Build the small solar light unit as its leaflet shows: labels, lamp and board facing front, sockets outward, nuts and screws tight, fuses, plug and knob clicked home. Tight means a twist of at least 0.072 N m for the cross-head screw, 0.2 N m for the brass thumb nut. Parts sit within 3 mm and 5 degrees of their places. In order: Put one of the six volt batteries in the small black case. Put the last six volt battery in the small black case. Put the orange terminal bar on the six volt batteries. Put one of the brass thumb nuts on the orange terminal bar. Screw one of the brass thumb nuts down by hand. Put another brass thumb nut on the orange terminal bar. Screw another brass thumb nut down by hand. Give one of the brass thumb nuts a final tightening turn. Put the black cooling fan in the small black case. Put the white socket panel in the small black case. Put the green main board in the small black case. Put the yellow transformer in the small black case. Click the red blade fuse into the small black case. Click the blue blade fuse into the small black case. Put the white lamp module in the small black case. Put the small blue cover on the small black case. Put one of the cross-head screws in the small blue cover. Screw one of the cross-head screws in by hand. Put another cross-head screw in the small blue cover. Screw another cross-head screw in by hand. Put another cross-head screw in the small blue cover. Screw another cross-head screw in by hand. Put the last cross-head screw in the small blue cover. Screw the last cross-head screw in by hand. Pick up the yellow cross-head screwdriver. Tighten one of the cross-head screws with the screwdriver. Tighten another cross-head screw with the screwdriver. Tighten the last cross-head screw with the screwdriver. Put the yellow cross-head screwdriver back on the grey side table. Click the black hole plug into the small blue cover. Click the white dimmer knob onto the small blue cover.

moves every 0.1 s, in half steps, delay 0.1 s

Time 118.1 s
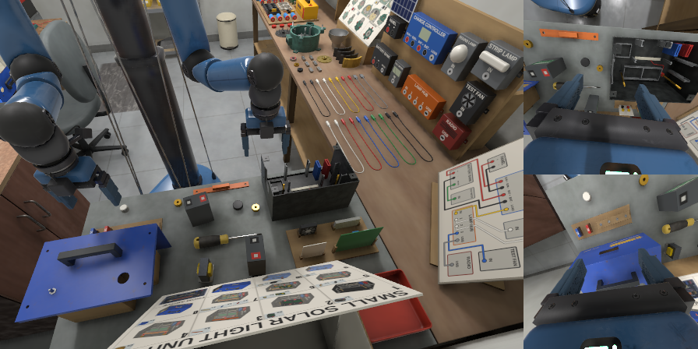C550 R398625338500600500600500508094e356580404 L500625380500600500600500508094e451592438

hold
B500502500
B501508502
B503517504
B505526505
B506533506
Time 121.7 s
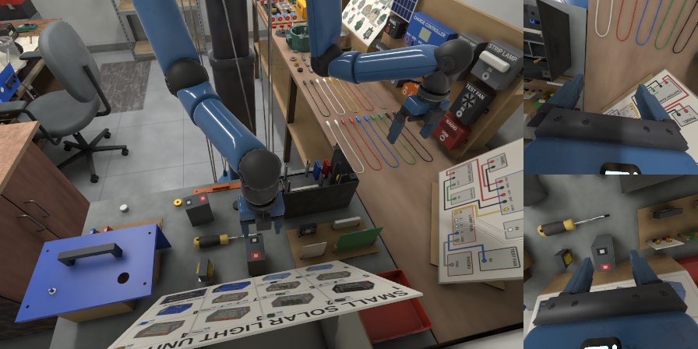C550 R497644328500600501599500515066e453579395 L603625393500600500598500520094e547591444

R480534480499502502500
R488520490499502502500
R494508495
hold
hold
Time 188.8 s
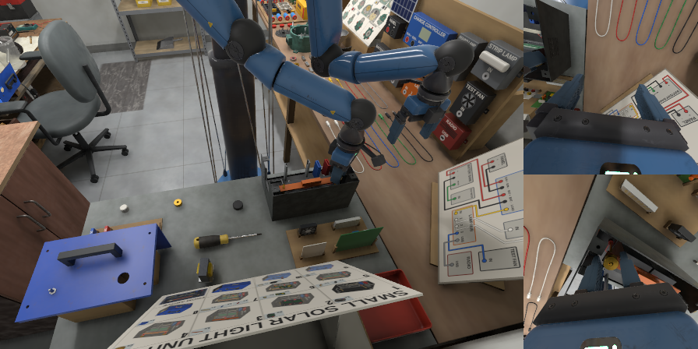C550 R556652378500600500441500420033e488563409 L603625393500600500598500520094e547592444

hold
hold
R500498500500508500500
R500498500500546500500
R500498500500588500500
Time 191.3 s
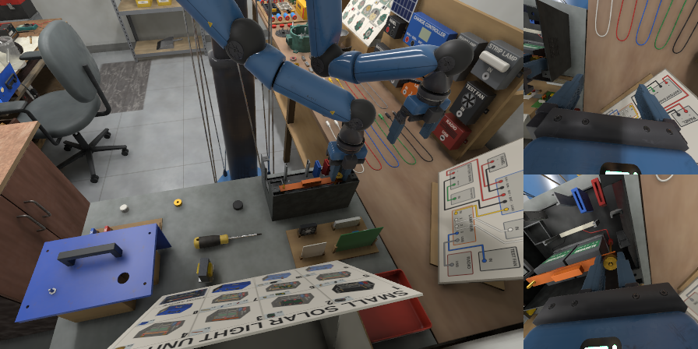C550 R555652378500600500600500496025e488563409 L603625393500600500598500520094e547591444

R500498500500608500500
R502500501500608500500
R502500501500608500500
R500500500500608500500
R500500500500608500500
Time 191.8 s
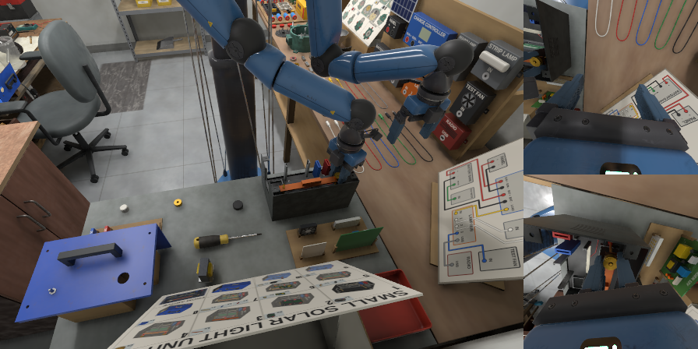C550 R555652378500600500546500411024e488563409 L603625393500600500598500520094e547591444

R500498500500600500500
R500498500500562500500
hold
hold
R500498500500500500500
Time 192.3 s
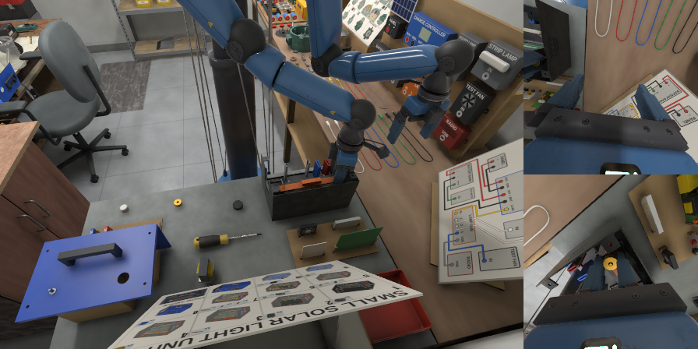C550 R555652378500600500479500402024e488563409 L603625393500600500598500520094e547592444

hold
R500498500500500500510
R500498500500500500508
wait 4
R499498502 L500498503500498500500
R499484502500498500500 L505494510500492497500
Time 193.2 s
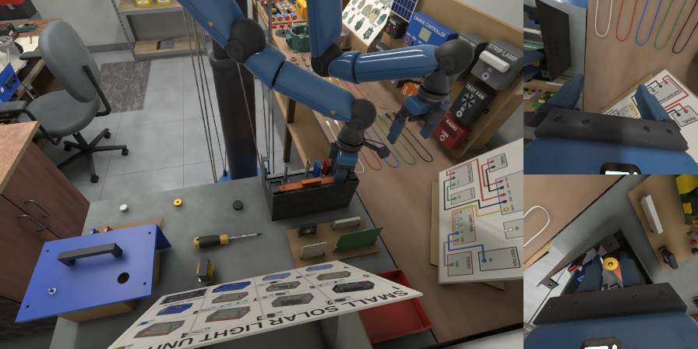C550 R556652378500600500479500402032e488563409 L603625393500600500598500520094e547591444

R494464500500494500500 L513486522498482493500
R480446499500480500500 L523476541493466489500
R462438499500462500511 L533464560490452484500
R438446499500438500500 L541454575486438480500
R418462498500418500500 L548448586481428479500
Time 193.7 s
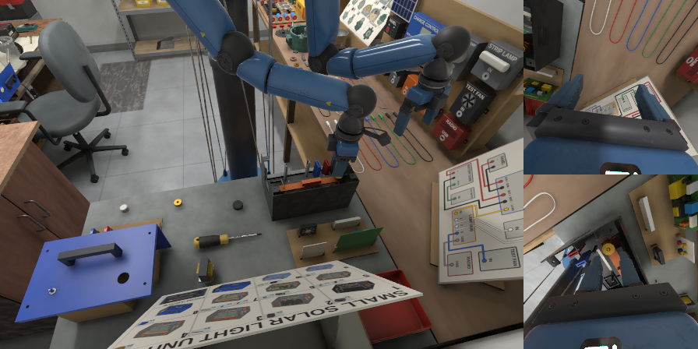C550 R553642378500600500490500400032e479572412 L607621399507600497592495540094e545592448

R406482496502408501500 L548450586480430480500
R405496495500404503500 L545454577479436482500
R405506495499402502500 L538462564480448486500
R405512495502402501500 L529470549485460490500
R405514495500402503500 L521480534491472492500
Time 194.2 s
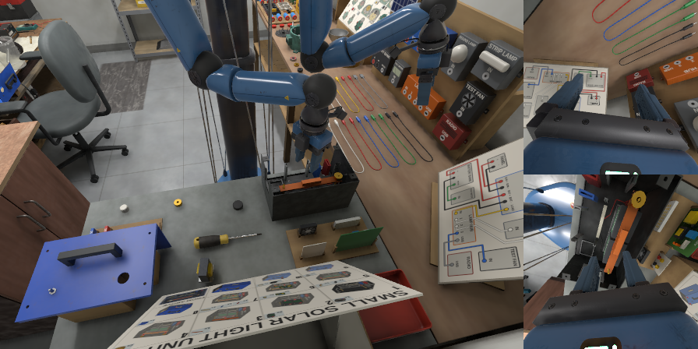C550 R527636377501600499573499431043e458586418 L621607423530595489545496589094e540594455

R405512495499402502500 L512488520494484495500
R405512495502402501500 L505494510497492497500
R405512495502402501500 L500496503498498499500
R405512495499402502500
R406512496499404502500 L500500500
